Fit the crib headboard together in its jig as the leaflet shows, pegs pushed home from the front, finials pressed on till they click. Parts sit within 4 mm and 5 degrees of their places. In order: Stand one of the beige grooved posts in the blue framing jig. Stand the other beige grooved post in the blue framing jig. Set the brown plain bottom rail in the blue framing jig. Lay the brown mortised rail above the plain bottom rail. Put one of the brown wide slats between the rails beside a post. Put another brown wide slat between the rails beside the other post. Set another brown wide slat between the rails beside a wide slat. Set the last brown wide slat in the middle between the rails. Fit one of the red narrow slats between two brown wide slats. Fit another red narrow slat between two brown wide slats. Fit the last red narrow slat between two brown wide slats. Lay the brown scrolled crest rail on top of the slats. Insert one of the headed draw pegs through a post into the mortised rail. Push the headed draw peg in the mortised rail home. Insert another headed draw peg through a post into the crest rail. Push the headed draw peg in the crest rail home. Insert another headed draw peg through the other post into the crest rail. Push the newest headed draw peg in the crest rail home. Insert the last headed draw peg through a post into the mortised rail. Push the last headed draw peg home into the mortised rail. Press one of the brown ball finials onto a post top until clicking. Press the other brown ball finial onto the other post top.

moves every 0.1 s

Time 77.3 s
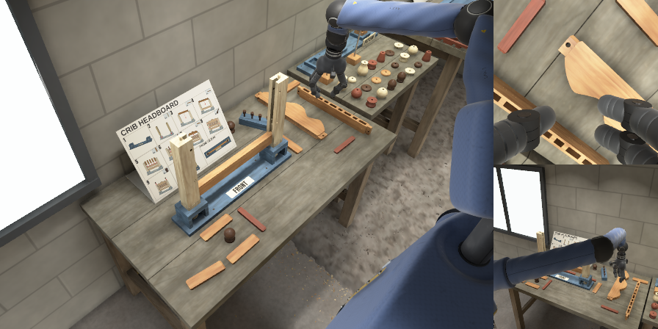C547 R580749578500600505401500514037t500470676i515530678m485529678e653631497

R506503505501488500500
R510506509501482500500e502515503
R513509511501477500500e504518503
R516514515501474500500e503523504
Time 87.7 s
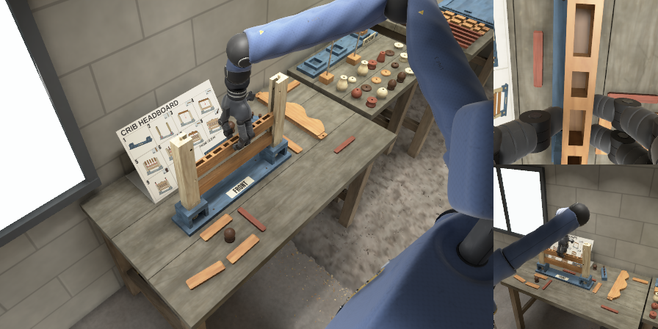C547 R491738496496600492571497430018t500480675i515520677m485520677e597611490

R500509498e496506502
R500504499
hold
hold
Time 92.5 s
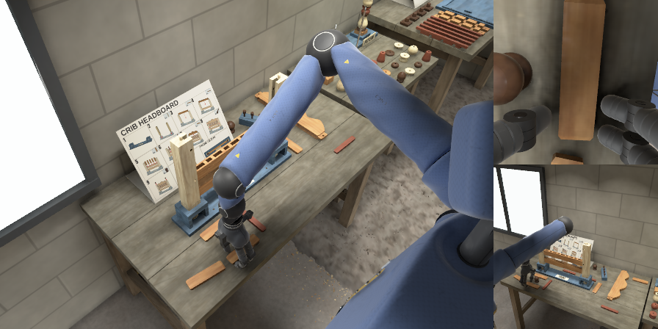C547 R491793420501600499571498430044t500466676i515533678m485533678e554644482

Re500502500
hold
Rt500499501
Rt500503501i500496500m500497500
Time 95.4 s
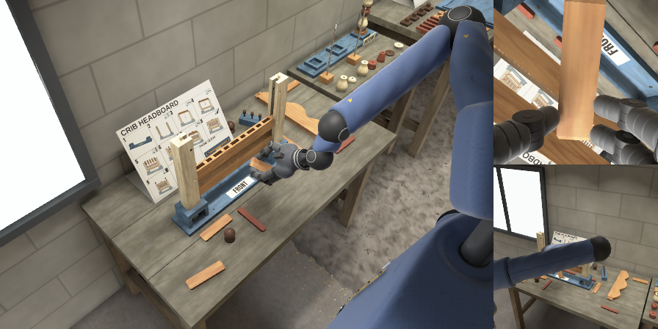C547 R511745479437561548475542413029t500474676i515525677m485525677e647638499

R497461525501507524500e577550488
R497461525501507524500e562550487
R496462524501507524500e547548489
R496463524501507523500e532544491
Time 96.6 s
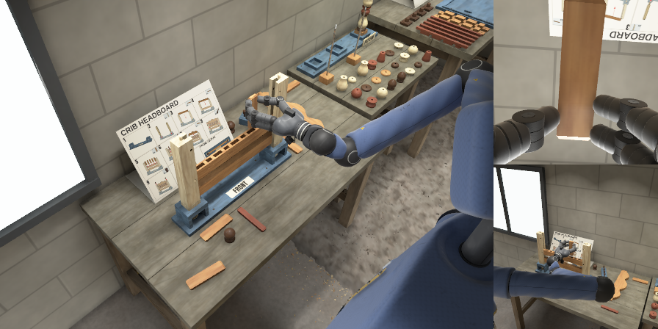C547 R508708507427502568431500427029t500474676i515525677m485525677e668676496

R498507498
R498502497501500501500
hold
hold
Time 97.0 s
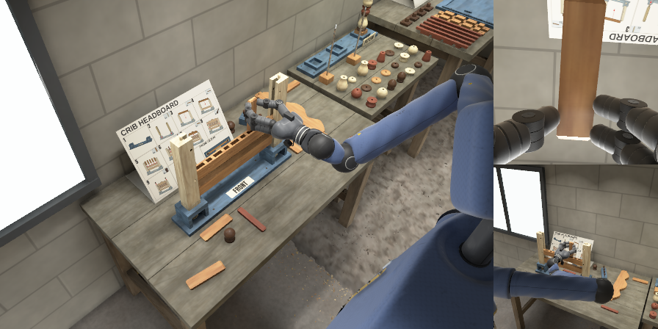C547 R508711507427500569431500427029t500474676i515525677m485525677e666679496

hold
hold
R500498498
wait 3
R499504498501501500500
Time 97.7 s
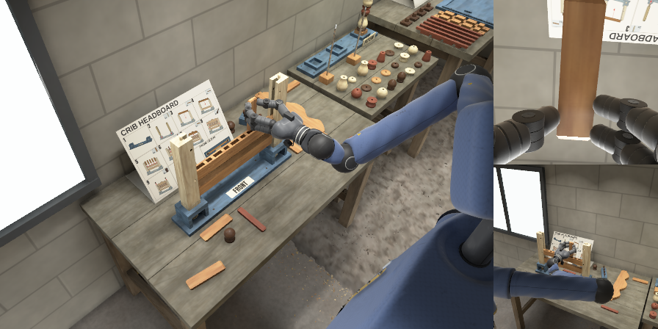C547 R508710507427500569431500427029t500474676i515525677m485525677e666679496

R498510498502501499500
R498513498
R499512498e497506500
R500511498e497505500
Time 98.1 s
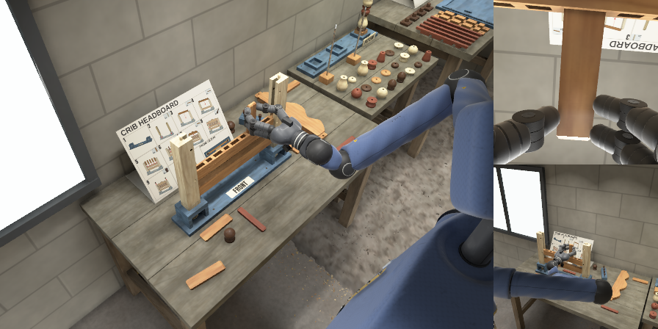C547 R507716507428500569431502428029t500474676i515525677m485525677e664683497

R499510498e498504500
R500506498
hold
R500500499
hold
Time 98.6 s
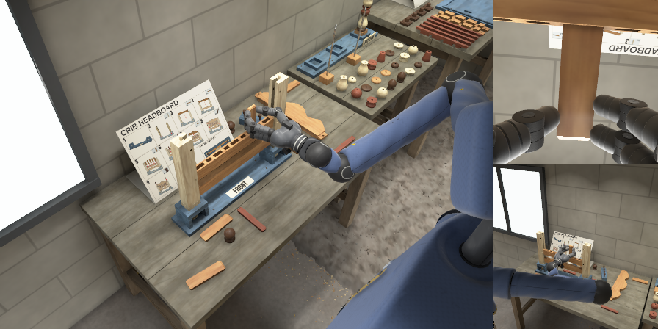C547 R507718507428499569431502428029t500474676i515525677m485525677e662685497

Rt500509497i500493498m500493498
R500500498t500503499i500497499m500497499
R500500498500500500500t500499500i500501500m500501500
Rt500498500i500502500m500502500
R500499498t500497500i500503500m500503500
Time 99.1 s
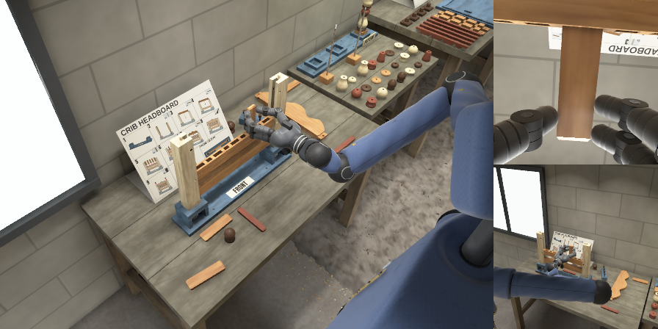C547 R507719507428499569431501428032t500472676i515527677m485526677e662685497

Rt500496500i500504500m500504500
Ri500504500m500504500
Rt500497500m500504500
Ri500502500
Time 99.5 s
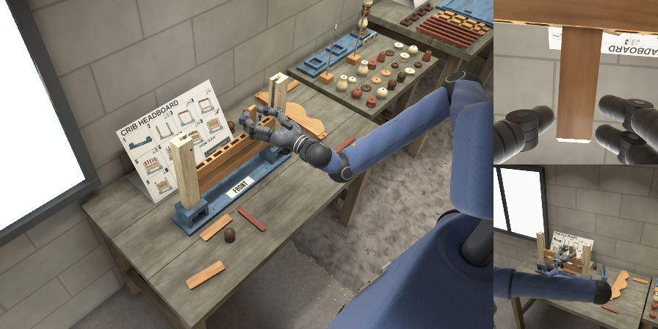C547 R507719507428499569431501428040t500468676i515531677m485531678e662685497

hold
R502498497t500499501
R509498490i500501501
R515498483499500500500
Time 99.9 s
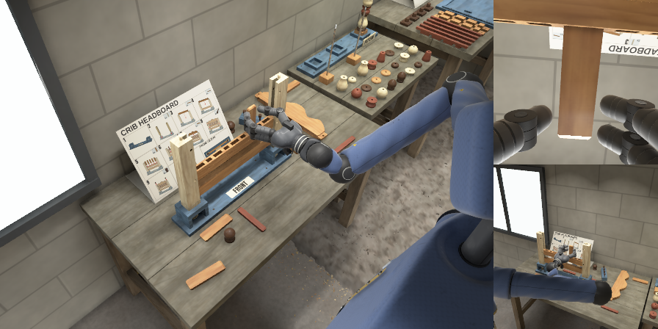C547 R509719506428500569431501428043t500466677i515532678m485532678e664686496

R516494482496501500500e513499496
R512488484492501500500e513488498
R505483491488502500500e515473499
R499481497486502500500e518460499
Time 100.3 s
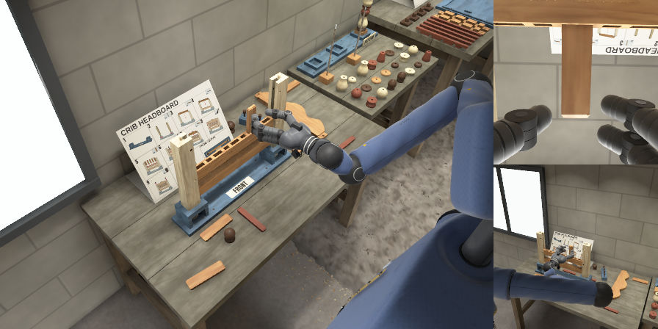C547 R514715500429507570430494429044t500466677i515533678m485532678e668682495

R497481500487502500500
R498486499489502500500
R499488498490501500500
R496490497491500499500e516457495
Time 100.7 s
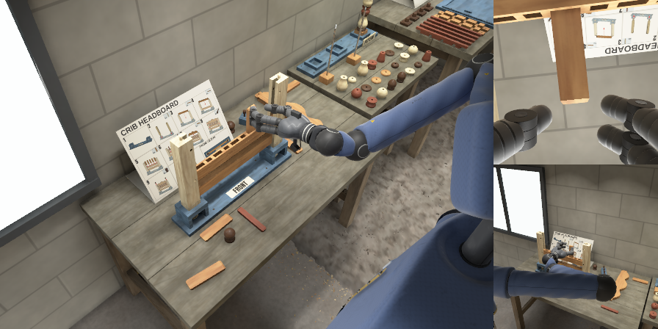C547 R513709501431518570428482433044t500466677i515533678m485532678e674667495

R499491499492500499500e512453495
R499491498492500499500e503455495
R499491499491501499500e499458497
R499491500490502499500e491457498
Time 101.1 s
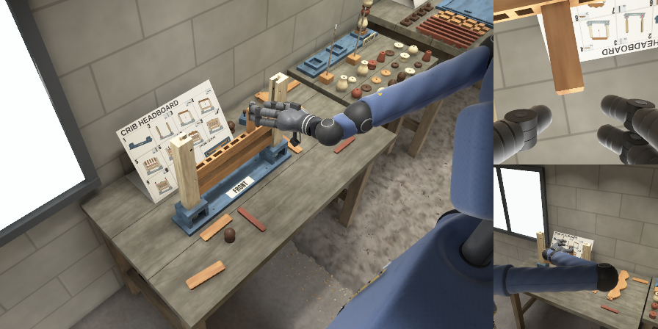C547 R512705501432525568427475436044t500466677i515533678m485532678e675650494

R500491501489502499500e488459499
R499491501488502499500e485460499
R497489501484503499500e481460499
R496488502481504498500
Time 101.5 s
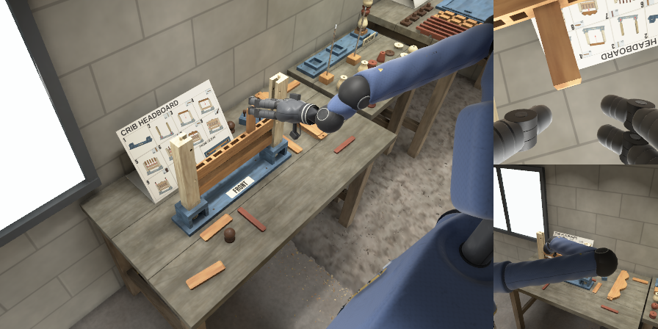C547 R512702502433536565426465443044t500466677i515533678m485532678e669634494

R494488501479507497500e472466500
R493491500478511496500e465466501
R492494500476514496500e460463499
R491497500475516496500
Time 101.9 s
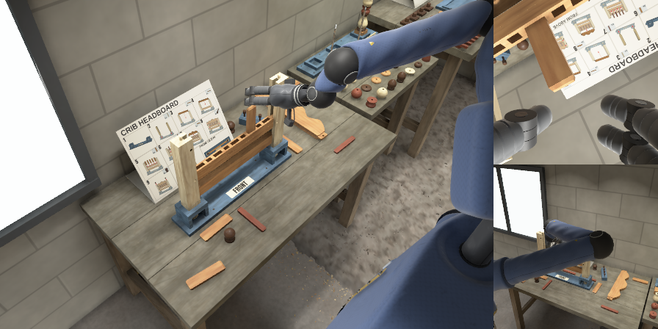C547 R510699503443558559418454466044t500466677i515533678m485532678e656619493

R491500500474516495500
R491503501473515495500e472479497
R492504502474515496500e477484497
R493503503475515496500e480492500
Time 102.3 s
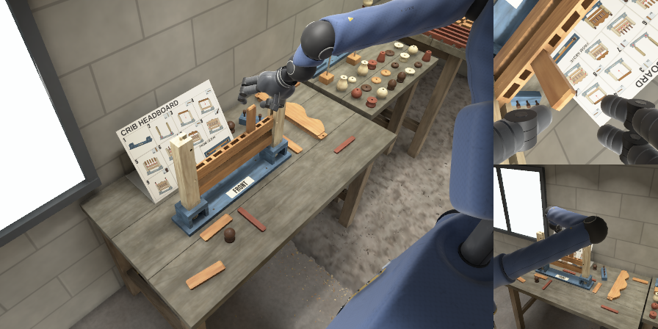C547 R507701504459580544412453503044t500466677i515533678m485532678e644609491

R494503503476516495500e474498502
R494503505479519492500e465493501
R494504505481520490500e456481495
R494503506482521489500e453472489
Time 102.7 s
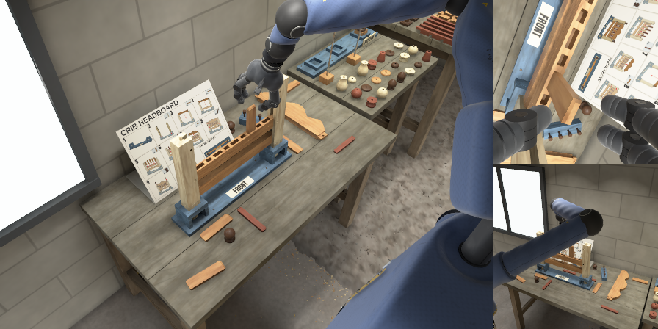C547 R505703506478594524413469539044t500466677i515533678m485532678e631605491

R496501507483520489500e455476489
R498501508484519490500e459488493
R499502507486516492500e464491493
R500502506490511494500e471493494
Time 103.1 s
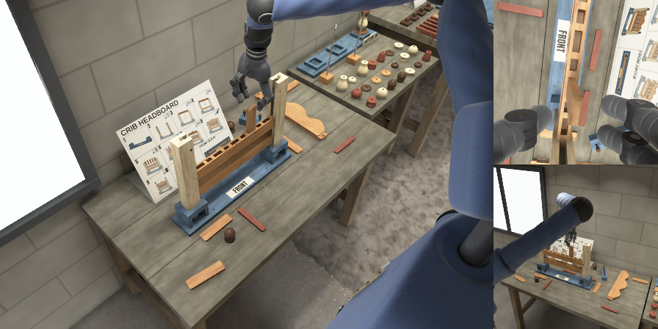C547 R504705509496600505425494565044t500466677i515533678m485532678e614597486

R500499502494507496500
R500498499
hold
hold
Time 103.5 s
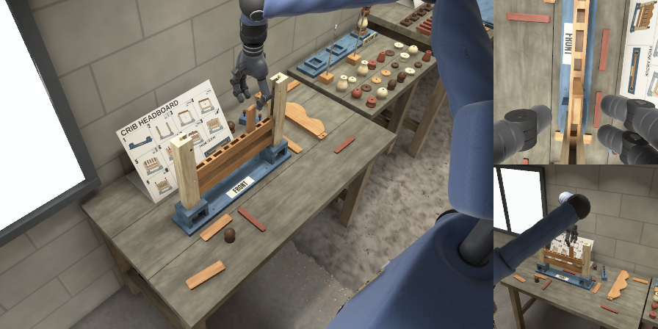C547 R505705510500600500429500570044t500466677i515533678m485532678e610596485

R499509499t500506500i500494500m500496501
R498519499500500499500
R499522499t500506500i500494500m500496501
R499516499t500505500i500495500m500494500
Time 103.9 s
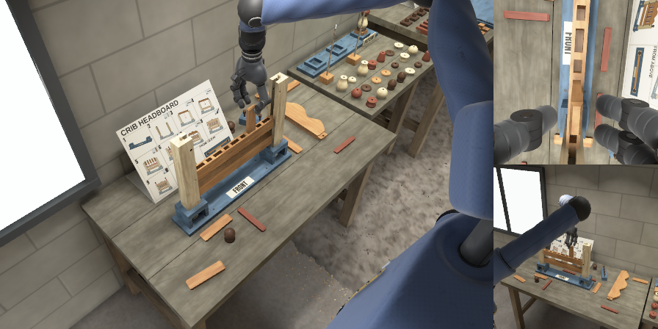C547 R504710510501600499429501570035t500471677i515528678m485529678e608599487

R500507498t500503499i500497499m500497499
R501501498t500508498i500494498m500494498
Rt500501500i500499500m500498500
hold
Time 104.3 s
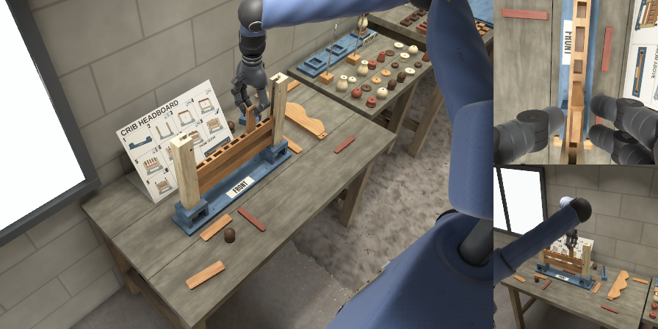C547 R504714510501600500429501570022t500478676i515522677m485523677e609601488

Rt500502501i500498501m500498501
Rt500504500i500495500m500495500
Rt500505500i500495500m500495500
Rt500505500i500495500m500495500
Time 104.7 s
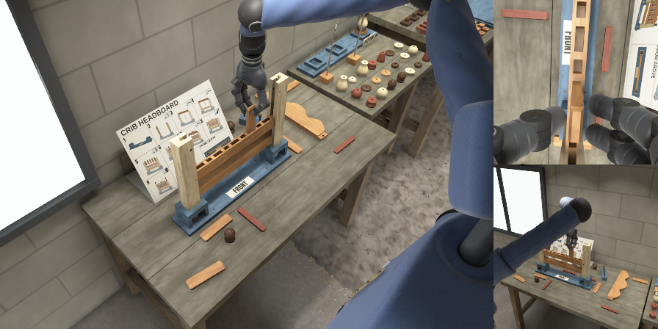C547 R504714510501600499429501570017t500480676i515519678m485520678e609601488

Rt500505500i500495500m500495500
Rt500505500i500495500m500495500
Rt500502500i500495500m500495500
Rt500504499i500497499m500497499
Rt500511495i500492496m500492496
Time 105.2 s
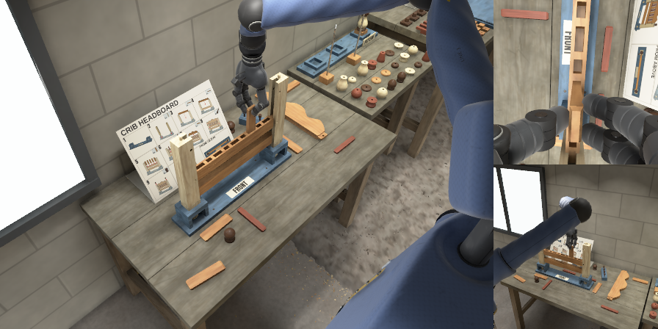C547 R504714510501600500429501570009t500484677i515515679m485515679e609601488

Rt500518491i500487494m500487494
R499497498t500519491i500486494m500486494
R499491498t500519491i500486494m500486494e498496498
R500485498e498493496
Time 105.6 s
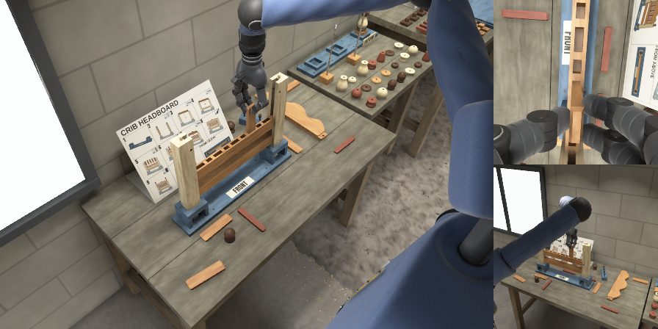C547 R504712510501600500429501570006t500486676i515514678m485515678e608600487

R500481498e499492496
R501481500
R507486506
R514492513
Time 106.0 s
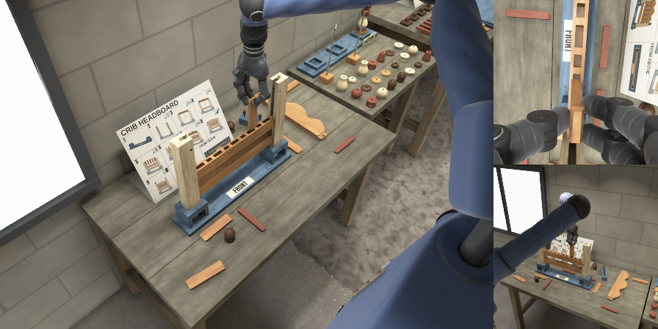C547 R506706512501600500429501570006t500486676i515514678m485515678e610596486

R522497520
R527499525e518503503
R526499523e516502502
R520498518e511503502
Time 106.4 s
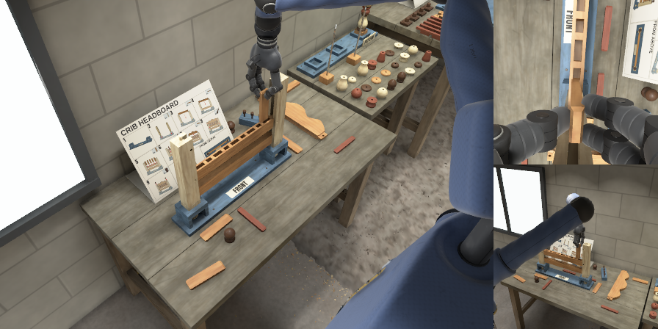C547 R516706522500600499429501570006t500486676i515514678m485515678e617596487

R510499509e505504502
R503499502e500503501
hold
hold
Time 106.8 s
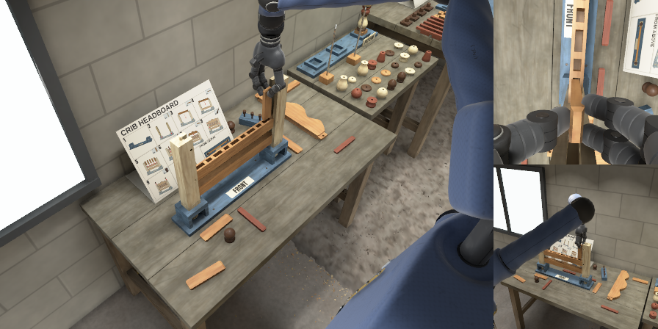C547 R518706524501600499429501570006t500486676i515514678m485515678e619597487

R500502498501500501500
R500506498502501502500
R501508498
R500507499
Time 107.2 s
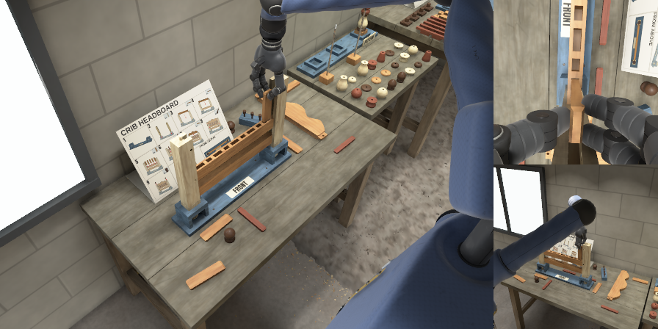C547 R518709524499600501429498571006t500486676i515514678m485515678e621598488

hold
R499500498
hold
hold
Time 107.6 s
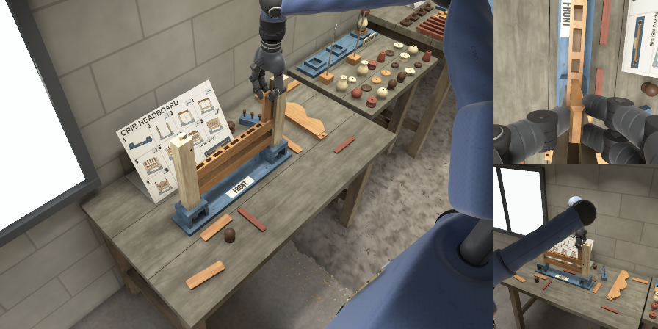C547 R518710524499600501429498571006t500486676i515514678m485515678e621599488

hold
hold
R500503498
R500508498
R500510499
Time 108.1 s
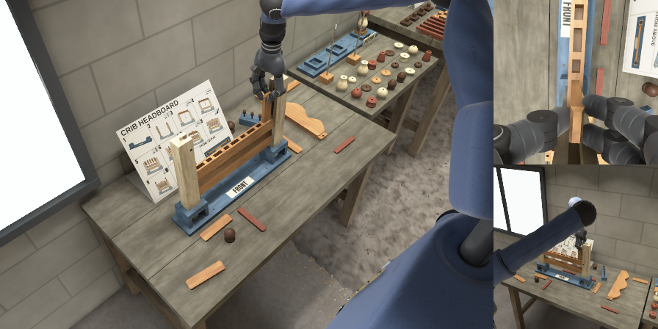C547 R518712523499600501429498571006t500486676i515514678m485515678e621600488

R499508499
R499504498
hold
hold
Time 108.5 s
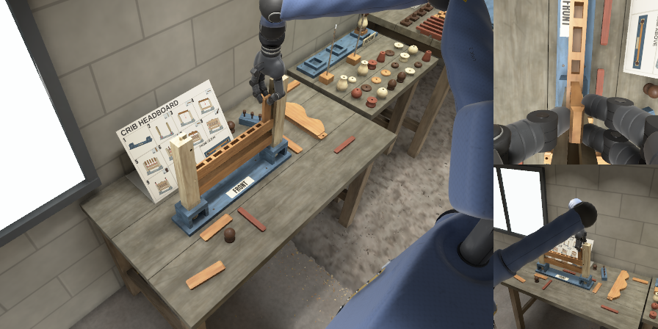C547 R518714523499600501429498571006t500486676i515514678m485515678e621602489

hold
Rt500509496i500493497m500493497
R500499499t500499500i500499500m500499500
Rt500498500i500501500m500501500
Rt500498500i500503500m500503500
Rt500497500i500504500m500504500
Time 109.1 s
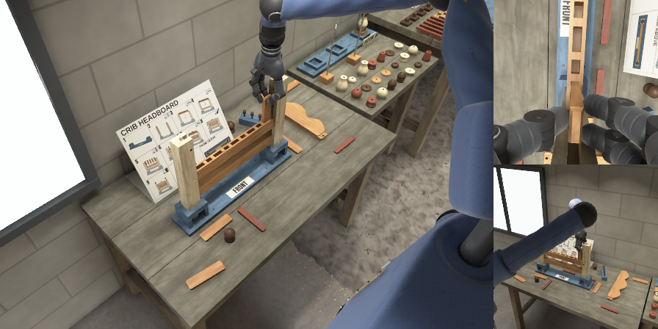C547 R518714524499600501429498571011t500483676i515516678m485516678e621602489

Rt500492500i500508500m500508500
Rt500484500i500515500m500515500
Rt500486500
Ri500509500m500509500
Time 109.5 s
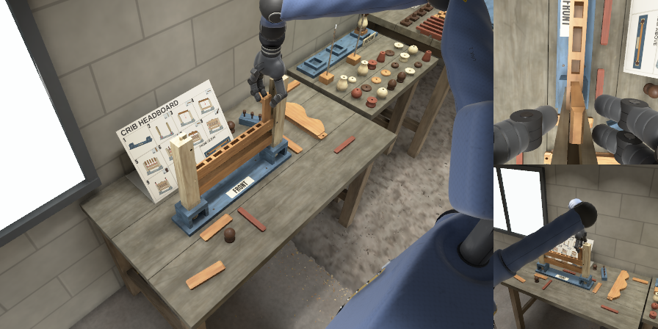C547 R518714524499600501429498571037t500469676i515529678m485529678e621602489

hold
hold
hold
R500498498
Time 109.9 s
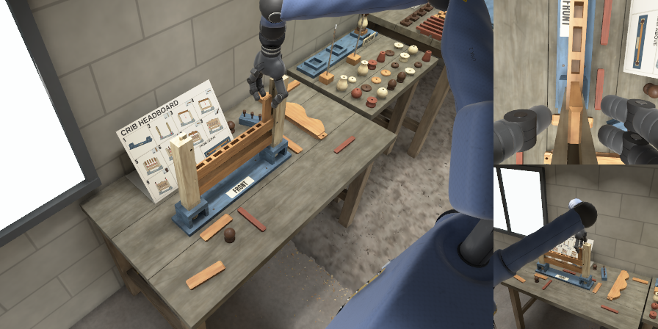C547 R518714524499600501429498571044t500466676i515533678m485533678e621602489

R500497498
R500492498
R500482498e498491496
R498477495501497500500
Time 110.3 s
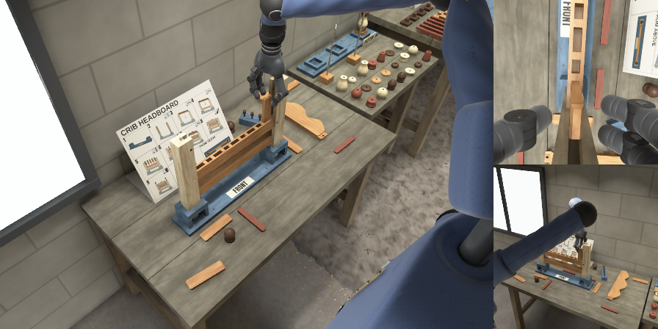C547 R518711523499600501429498571044t500466676i515533678m485533678e621600488

R496479490501493500500
R493488482500488499500
R491497474500482499500
R488502468500477499500
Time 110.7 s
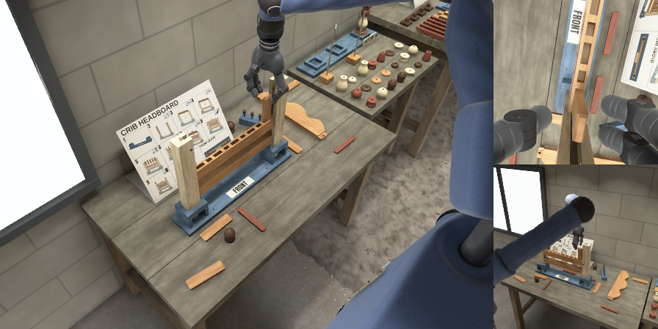C547 R516706517499600502419498558044t500466676i515533678m485533678e620595486

R487504463500473500500e491494496
R486505461500472500500
R486507460500472499500
R485509460499472499500
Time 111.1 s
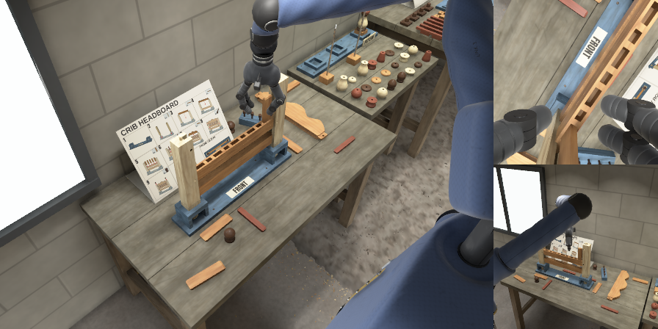C547 R511709502499600502402499522044t500466676i515533678m485533678e616592484

R485512461499472500500e484498498
R485516460499472500500
R486519459500472500500
R485523459500471500500
